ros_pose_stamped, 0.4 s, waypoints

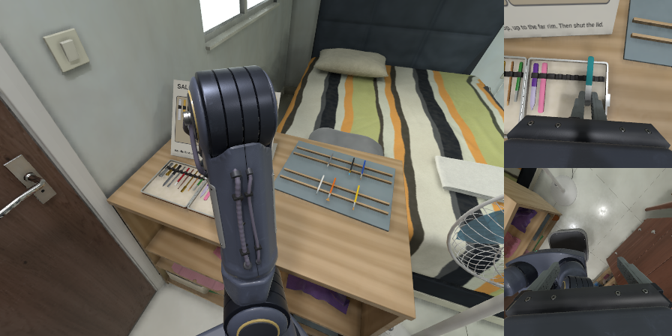R 240 -259 322, 0 0 -100, 0 -100 0, 110. L 153 564 59, 30 28 -91, 69 -72 0, 11. Base. Head 67 44. Camera 2 76 660, 28 66 -70, 92 -39 0
right_pose: {position: {x: 0.2400, y: -0.2595, z: 0.3221}, orientation: {x: -1.000, y: 0.000, z: 0.001, w: 0.000}}
right_gripper: {position: 0.1100}
left_pose: {position: {x: 0.1527, y: 0.5642, z: 0.0594}, orientation: {x: -0.907, y: -0.365, z: -0.197, w: 0.078}}
left_gripper: {position: 0.0112}
base: {forward: 0.0000, left: 0.0000, turn_left: 0.000}
head: {pan: 1.174, tilt: 0.773}

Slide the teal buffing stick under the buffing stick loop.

right_pose: {position: {x: 0.2399, y: -0.2595, z: 0.3221}, orientation: {x: -1.000, y: 0.000, z: 0.001, w: 0.000}}
left_pose: {position: {x: 0.0669, y: 0.5822, z: 0.0490}, orientation: {x: -0.904, y: -0.372, z: -0.193, w: 0.082}}
left_gripper: {position: 0.0002}
